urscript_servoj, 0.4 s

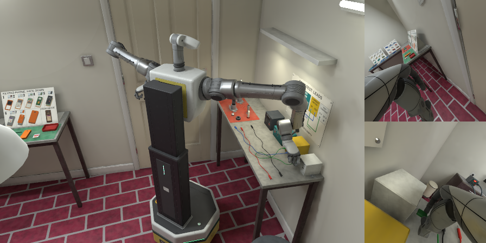R joints 39 98 -93 98 -112 71 -18, 221 -677 840, -4 -10 -99, -73 -67 10, 1, tips 18 40 121, 18 67 123, 7 48 68, -11 47 60. L joints 78 107 -117 142 -116 93 1, 204 498 983, 4 9 -100, 58 -81 -5, 15, tips 16 -29 122, 18 -73 124, 7 -47 80, -11 -43 71. Torso joints 791. Base. Camera -1066 -830 1894, 68 50 -53, 57 -82 -5
servoj([0.6739, 1.7078, -1.6316, 1.7184, -1.9549, 1.2357, -0.3058]) # right
rq_move(252) # right
set_thumb([0.018, 0.040, 0.121]) # right
set_index([0.018, 0.067, 0.123]) # right
set_middle([0.007, 0.048, 0.068]) # right
set_ring([-0.011, 0.047, 0.060]) # right
servoj([1.3682, 1.8688, -2.0346, 2.4726, -2.0193, 1.6272, 0.0193]) # left
rq_move(218) # left
set_thumb([0.016, -0.029, 0.122]) # left
set_index([0.018, -0.073, 0.124]) # left
set_middle([0.007, -0.047, 0.080]) # left
set_ring([-0.011, -0.043, 0.071]) # left
set_torso([0.791])
set_base([0.000, 0.000, 0.0000])

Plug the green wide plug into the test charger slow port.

servoj([0.6751, 1.7056, -1.6291, 1.7064, -1.9515, 1.2346, -0.3161]) # right
rq_move(255) # right
set_thumb([0.019, 0.052, 0.117]) # right
set_index([0.020, 0.056, 0.118]) # right
set_ring([-0.011, 0.046, 0.061]) # right
set_thumb([0.016, -0.029, 0.123]) # left
set_index([0.018, -0.074, 0.123]) # left
set_ring([-0.011, -0.044, 0.071]) # left
set_base([0.000, 0.000, 0.0003])
